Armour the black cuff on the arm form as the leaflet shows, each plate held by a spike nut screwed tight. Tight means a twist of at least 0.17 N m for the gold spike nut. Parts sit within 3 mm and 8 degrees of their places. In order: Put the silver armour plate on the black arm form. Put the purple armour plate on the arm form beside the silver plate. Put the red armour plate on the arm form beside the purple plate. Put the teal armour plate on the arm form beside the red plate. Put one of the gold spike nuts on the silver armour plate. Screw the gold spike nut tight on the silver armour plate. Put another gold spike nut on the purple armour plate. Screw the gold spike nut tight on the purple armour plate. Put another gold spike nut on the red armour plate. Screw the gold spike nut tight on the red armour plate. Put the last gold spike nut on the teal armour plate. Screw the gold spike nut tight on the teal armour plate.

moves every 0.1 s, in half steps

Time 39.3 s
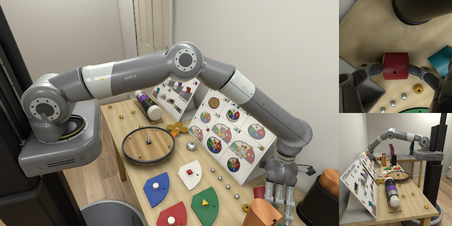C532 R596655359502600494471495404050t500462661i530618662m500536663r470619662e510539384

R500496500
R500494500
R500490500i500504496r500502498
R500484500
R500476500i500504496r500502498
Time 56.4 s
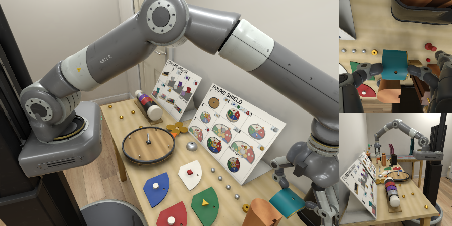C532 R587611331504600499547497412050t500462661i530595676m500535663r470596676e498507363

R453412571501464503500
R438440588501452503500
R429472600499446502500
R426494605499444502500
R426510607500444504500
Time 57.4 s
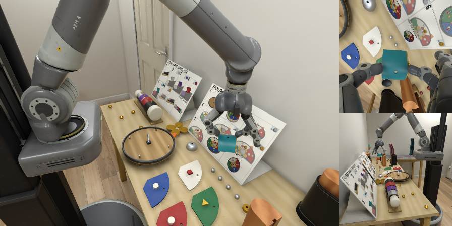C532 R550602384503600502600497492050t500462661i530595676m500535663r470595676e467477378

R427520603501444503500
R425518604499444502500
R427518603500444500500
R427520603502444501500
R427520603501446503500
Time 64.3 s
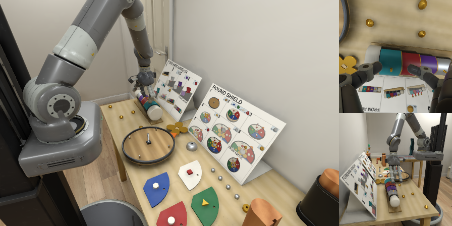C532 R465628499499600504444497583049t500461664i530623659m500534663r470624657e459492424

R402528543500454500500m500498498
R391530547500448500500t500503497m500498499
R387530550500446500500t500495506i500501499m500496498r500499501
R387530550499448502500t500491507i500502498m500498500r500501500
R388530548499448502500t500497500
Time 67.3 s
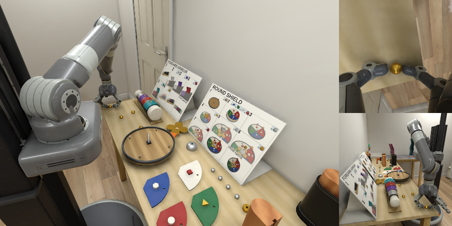C532 R398661529497600500401497487027t500473658i530625657m500523660r470625657e435530460

Rt500503501m500495500
Rt500503500m500495500
Rt500504500m500494500
Rt500500499m500498498r500499501
Rt500501499i500495504m500495497r500496503
Rt500502498i500493506m500495496r500492507
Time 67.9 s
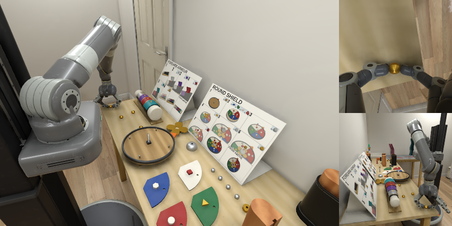C532 R398661529497600500401497487021t500474657i530624658m500519660r470624658e435530460

Rt500504499i500493506m500494497r500493506
Ri500492506r500492506
Ri500492506r500492506
Ri500492506m500495498r500492506
Ri500492505r500492505
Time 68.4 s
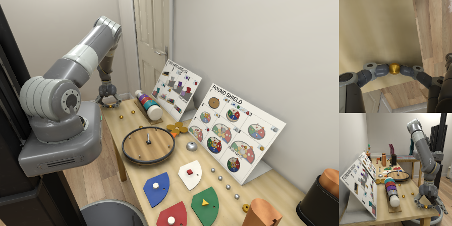C532 R398661529497600500401497487020t500475657i530612667m500518659r470612667e435530460

Ri500492505r500492505
Ri500492505
R500496500i500492504r500494503
R500490500
R500472500r500495502
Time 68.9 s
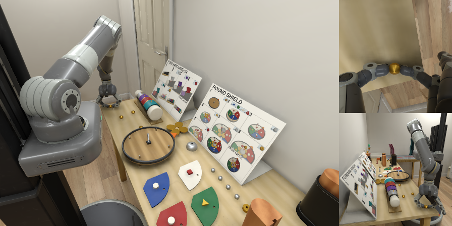C532 R398660529497600499401497487020t500475657i530600674m500519659r470602673e435530460

R501448498i500496502r500495502
R504424500500498500500i500496502r500495502
R515402500500494500500
R538396504500484500500
R569408507500470500500
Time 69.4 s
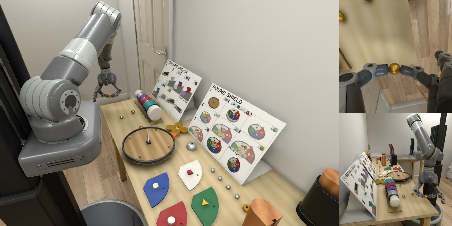C532 R401641529496600500402497483020t500475658i530595676m500519659r470596676e439516453

R598436511497458501500
R614466514497448501500
R622488516498444499500
R625496515498444499500
R617500513498448499500
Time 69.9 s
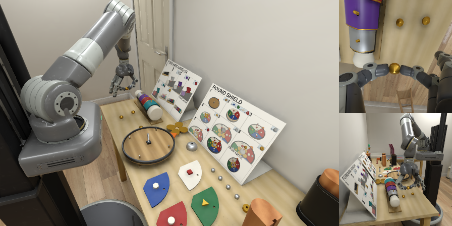C532 R433629533497600498422496437020t500475658i530595676m500519659r470595676e454516448

R602500511500456500500
R581500510500464500500
R558500507501472498500
R536500503501484498500
R515500500
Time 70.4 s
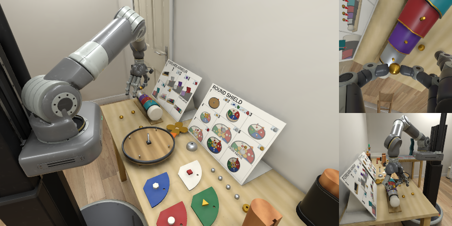C532 R453629535497600497446496416020t500475658i530595676m500519659r470595676e461521447

R504500500
hold
hold
R500512500501498498500
R500524500
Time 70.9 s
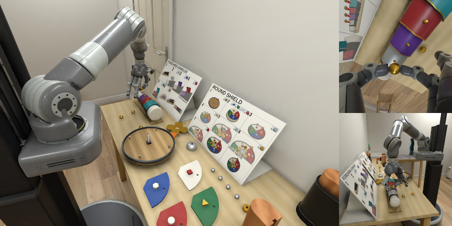C532 R454631535498600497447496416020t500475658i530595676m500519659r470595676e461522447

R499524497
R501514498
R503506499
hold
R500500500
hold
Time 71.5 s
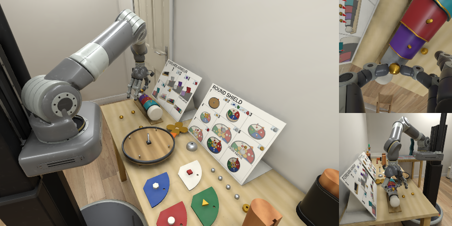C532 R454634535498600497446496416020t500475658i530595676m500519659r470595676e462524448

hold
hold
R499502497
R499506497
R501508498
R500508500
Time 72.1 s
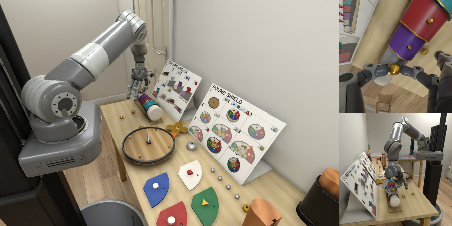C532 R454635535498600497446497416020t500475658i530595676m500519659r470595676e462524448

R500508500500502500500t500504498m500495499r500499501
R500506500500514500500
R500502500500526500500
R500500500500530500500e505502498
R500502500500532500500
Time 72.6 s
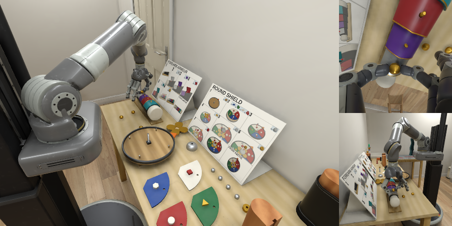C532 R454636535498600497433496426020t500475657i530595676m500519660r470595677e462525448

R500502500500534500500
R500500500500534500500
R500500500502534501500
R500500500502532501500
R500500500500520500500
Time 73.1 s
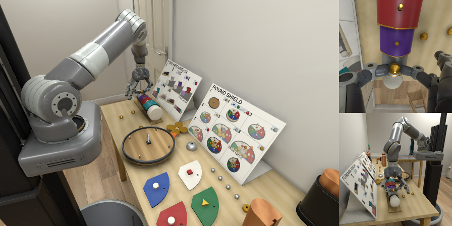C532 R454636535497600499412496453020t500476657i530595676m500519660r470595677e462523448

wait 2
R500500500500500500500t500502499m500496498
Rt500501500m500498500
Rt500499500m500501500
Rt500498500m500502500
Rt500497500m500503500
hold
Rm500501500
Rt500501500i500513493m500502499r500514493
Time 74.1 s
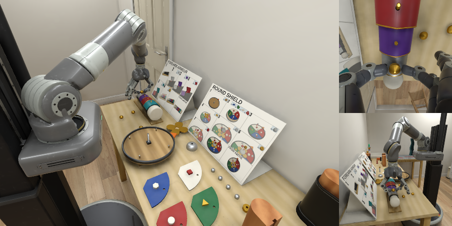C532 R453636535497600498412496454026t500473657i530595676m500522661r470595677e462524448

Rt500501501i500517491m500502500r500520488
Ri500520487r500520487
Ri500516489r500517488
Ri500513490r500512491
hold
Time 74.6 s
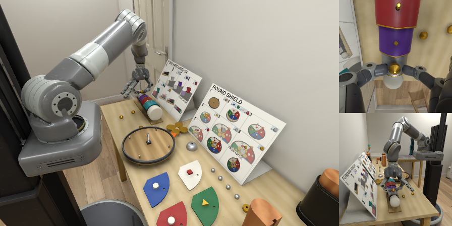C532 R453636535497600498412496454027t500473658i530621660m500524660r470623659e462524448

R503500499i500504496r500503497
R516498494502500496500i500502498
R527496493503502493500r500501499
R518496504i500501499r500504496
R504498521m500497499
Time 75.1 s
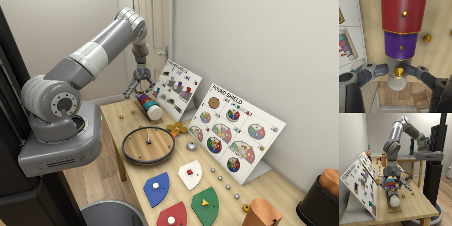C532 R457636535500600500411500454033t500473658i530624657m500529662r470622659e462522447

R497500536m500494498r500504496
R492500538m500492497
R467500509m500489496
R445500475m500490496r500504496
R465496465m500497499
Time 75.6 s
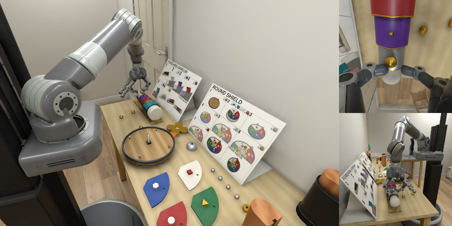C532 R449636537501600500411501454026t500471659i530624657m500521659r470622659e458523450

R504498467m500502501
R515504456t500505498
R512504453t500507498
R529502484t500509497
R553500524t500509497m500501500
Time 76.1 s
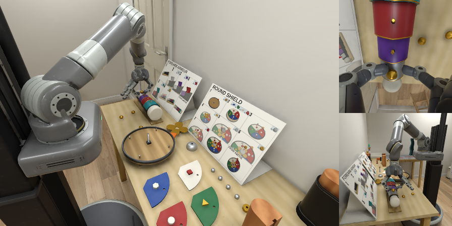C532 R456635532500600500411500454026t500474658i530624657m500523660r470622659e462518445

R534502537t500504499
R492502532t500499500
R481498542m500495499
R485502544m500491498
R466502511m500490497
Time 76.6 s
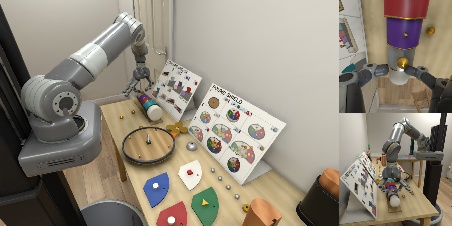C532 R455636541500600499411500454028t500474657i530624657m500526661r470622659e459526450

R446498473m500492497
R466496463m500498499
R507500466m500502501
R518504455t500504499
R513504451t500507499
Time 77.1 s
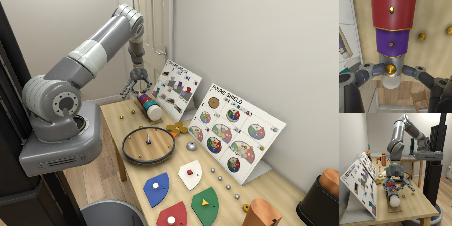C532 R453635532501600500411501454032t500468659i530624657m500523660r470622659e460519446

R529504484t500509498m500501500
R550502525t500508498
R532502536t500504499
R495502531t500499500
R484498541m500495499
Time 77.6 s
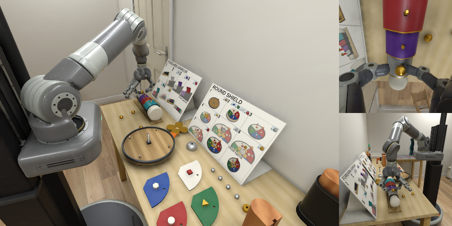C532 R456636536500600500411499454032t500476658i530624657m500531662r470622659e461523448

R486502542m500491497
R467500509m500490497
R446498473m500492497e495474491
R468496464m500498499
R507500466m500501501
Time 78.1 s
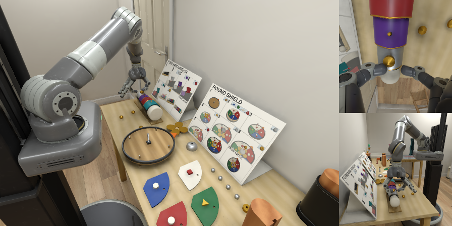C532 R450635537501600501411501454028t500470660i530624657m500521659r470622659e458522449

R516506455m500503501
R508504449t500506498m500502501
R495504467t500508497
Rt500509497
R493500497t500509497
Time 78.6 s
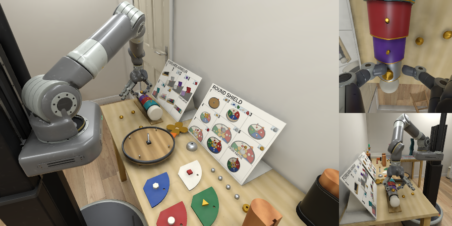C532 R452636529500600500411500454030t500471659i530624657m500523660r470622659e462517444

Rt500509497
Rt500509496
R498500499t500510496
R527500514
R550500531t500510496
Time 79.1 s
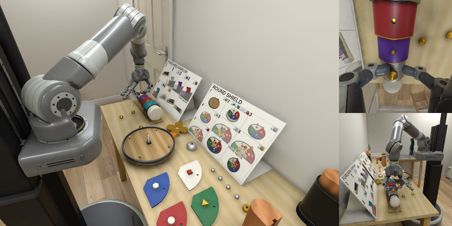C532 R456636532500600500411500454022t500478656i530624657m500523660r470622659e463519445

R530500535t500504498
R492502532t500497501
R484500541t500494502
R486500542m500492497
R467500509m500490497
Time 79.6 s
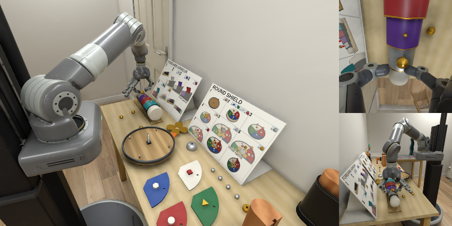C532 R455636541500600499411500454027t500475657i530624657m500526661r470622659e459526450

R445498475t500498501m500492497
R466496463m500498500
R507500466m500501500
R518506455m500502501
R513504451t500506498
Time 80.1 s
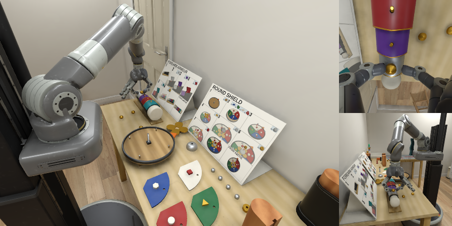C532 R452636533501600500411501454031t500468660i530624657m500522660r470622659e460519447

R530504483t500508497
R551502523t500509497m500501500
R534502537t500504499
R494500532t500500501
R482498540t500498501m500495499
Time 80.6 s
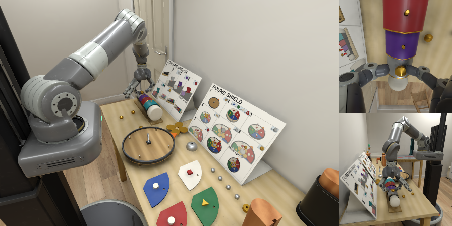C532 R456636536499600500411499454032t500476658i530624657m500531662r470622659e461523448

R486500542m500491497
R467500509m500490497
R445498475m500492497
R466496463m500498499
R507500466m500501501
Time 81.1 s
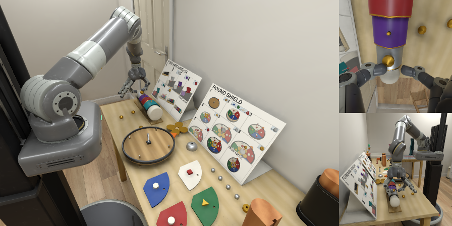C532 R449636537501600501411501454028t500470660i530624657m500521659r470622659e458521449

R518504455t500504498m500502501e529482474
R516504450t500507497m500502501e529484474
R530504483t500509497e521502488
R551502523t500509497
R532502536t500503499
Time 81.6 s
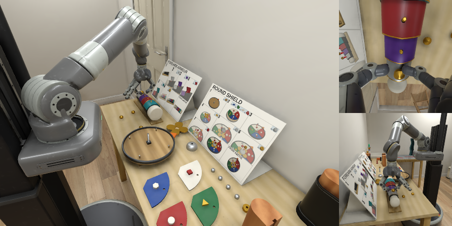C532 R459637533500600499411499454028t500476657i530624657m500527661r470622659e463521446

R495502531t500499500
R482498540t500498501
R485500544m500492498
R466500511m500490497
R446498473m500491497
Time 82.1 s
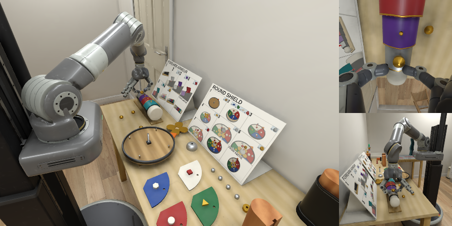C532 R451637539500600499411500454025t500474658i530624657m500523660r470622659e459526450

R466498463m500498499
R506500468m500501500
R516504455m500503501
R508504449t500507498
R495502467t500509497
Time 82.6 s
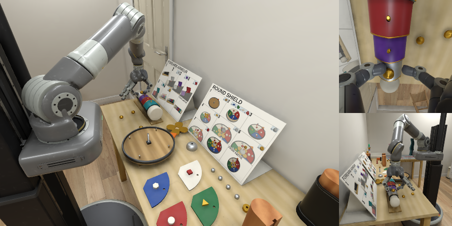C532 R452636530500600500411500454032t500468660i530624657m500523660r470622659e462518445

Rt500509496
Rt500509496
R493500497t500509496
R496500498t500510496
R525500513
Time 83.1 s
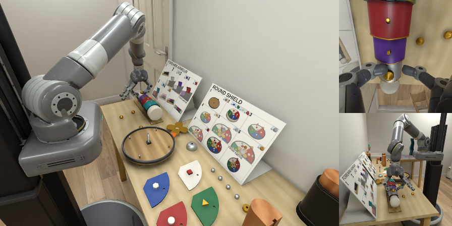C532 R453637530500600500411500454027t500473658i530624657m500524660r470622659e462518444

R550500531t500510496
R532500536t500505498
R494500532t500497501
R484498541t500494503m500495499
R486500542m500491497
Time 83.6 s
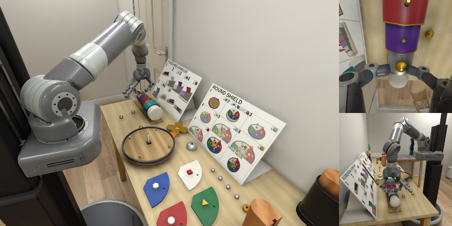C532 R455637539500600500411500454030t500477657i530624657m500530662r470622659e460525449

R467502509m500490496
R445500475m500492497
R468496464t500499500m500498500
R507498466m500501501
R518504455t500504498m500503501
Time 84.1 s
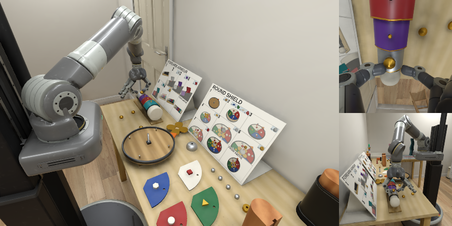C532 R451636535501600500412501453031t500468660i530624657m500522660r470622659e459521448

R519504449t500507497
R533500480t500510496
R552500521t500509496
R532502536t500503499
R494502532t500499501
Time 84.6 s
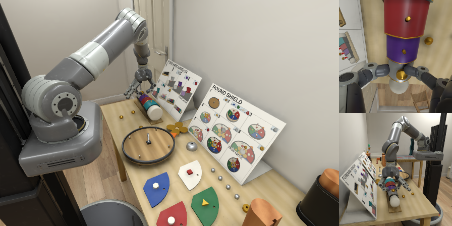C532 R458637534499600499411499454030t500476657i530624657m500530661r470622659e462522447

R481498542503500499500m500495500
R483500543m500491498
R467502509m500489497
R447500476m500492497
R467498466m500498499e507472484
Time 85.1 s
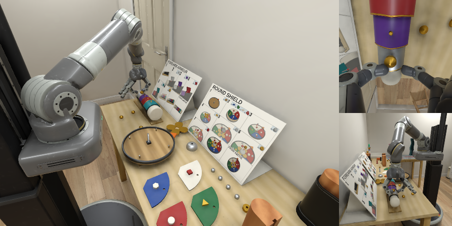C532 R449637537500600501411501454026t500471659i530624657m500521659r470622659e458523450

R507498466m500502500
R518504455m500503501
R516504450t500507497
R530500483t500509497
R551502523t500509497
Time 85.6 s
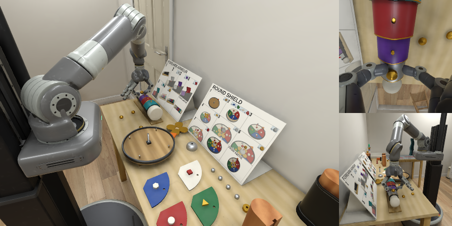C532 R456637532500600500411500454027t500474658i530624657m500524660r470622659e463519445

R532502536t500504499
R492500527500498500500t500499500
R475498517499488502500m500495500
R476500505496478505500m500493498
R486498496498472504500m500493498
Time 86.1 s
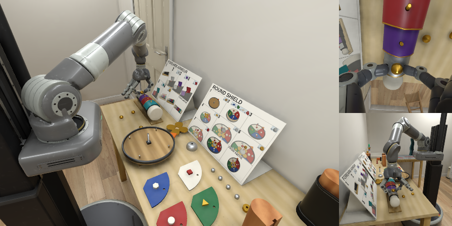C532 R454637536497600498418497443027t500474657i530624657m500524660r470622659e462524448

R495498496499468502500m500496499
R498500499500464500500m500499500
R500502500500464500500m500501500
R501500498500464500500m500502500
R501498498500468500500
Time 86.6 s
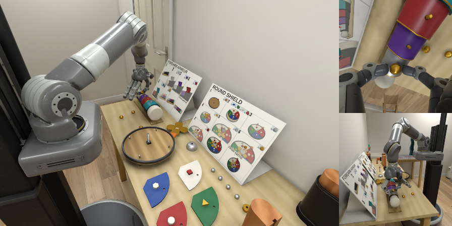C532 R454637535498600497442496419026t500474658i530624657m500523660r470622659e462525448

R500498500500480500500m500501500
hold
R500500500
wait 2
R501498498
R501496498
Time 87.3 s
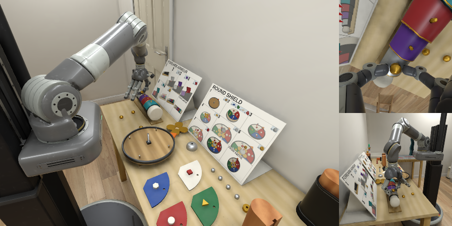C532 R454637535498600497446496416027t500474658i530624657m500524660r470622659e463525448

R501496498
hold
hold
Rt500504500m500496500r500503497
Rt500505500m500495500
Rm500495500
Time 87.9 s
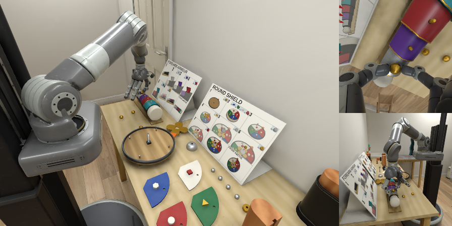C532 R454636535498600497446496416021t500477658i530624657m500521661r470621660e463525448

Rt500499500m500499500r500503497
Rt500504498i500497503m500492496r500501499
Rt500509495i500494505m500483491r500498502
Rt500513493i500493506m500479488r500495504
Ri500492506r500493505
Rt500514494i500492506m500479489r500492506
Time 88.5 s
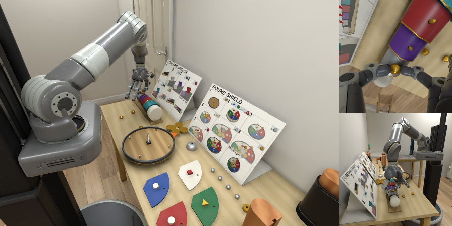C532 R454636535498600497446496416018t500478657i530616664m500519659r470614666e463525448

Ri500492506r500492505
Ri500492505r500492505
R500500500500502500500t500513493i500492505r500494504
R500502500500508500500i500492505r500493504
R498506499500516500500i500492505
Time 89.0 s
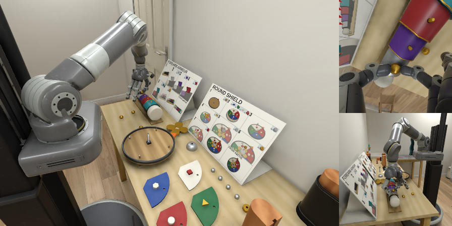C532 R454636535498600497443496418018t500478657i530604672m500519659r470603673e463525448

R498508499500526500500i500492504m500478488r500497502
R500510500500536500500r500497501
R500510500500542500500i500496502
R500510500500542500500i500496501r500499500
R500510500500542500500i500497501r500497501
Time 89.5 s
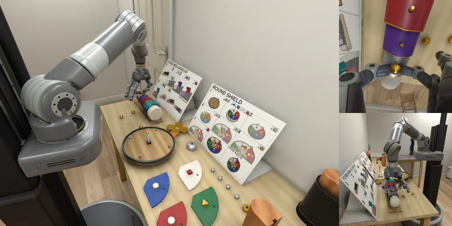C532 R454637535497600499418497443018t500479656i530595676m500520659r470599674e462524448

R500510500499542502500m500478489r500496502
R501508498497542501500
R501508498498542499500
R498508499500542500500
R499508497500542500500e503502499
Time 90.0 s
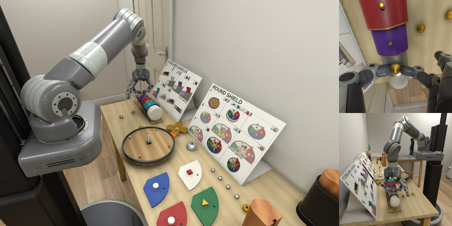C532 R454637536497600500402497478017t500479656i530594676m500519659r470595676e460523448

R499508497499542502500e503502499
R500508496499540502500
R501506494498526499500
R499506493
hold
